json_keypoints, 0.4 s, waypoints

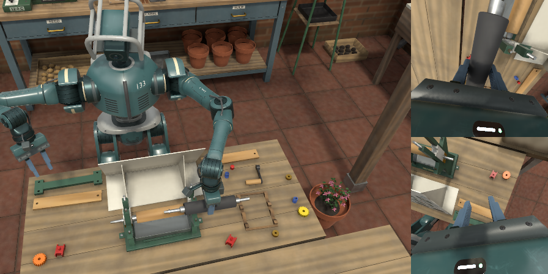R 383 -327 314, 37 21 -91, 49 -87 -1, 40. L 615 224 254, 0 1 -100, -100 3 0, 43. Base. Camera 1301 -16 1372, -66 20 -73, 24 97 5
{"right": {"points": [339.3, -352.3, 422.7, 368.9, -301.0, 314.1, 398.0, -353.1, 313.8]}, "left": {"points": [614.5, 223.0, 373.8, 583.4, 225.4, 253.7, 646.7, 223.5, 253.9]}, "base": [0.0, 0.0, 0.000]}

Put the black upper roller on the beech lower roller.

{"right": {"points": [338.6, -352.6, 422.8, 368.3, -301.2, 314.3, 397.4, -353.2, 314.0]}, "left": {"points": [539.3, 76.9, 377.7, 512.4, 78.5, 257.8, 565.9, 78.0, 257.7]}}
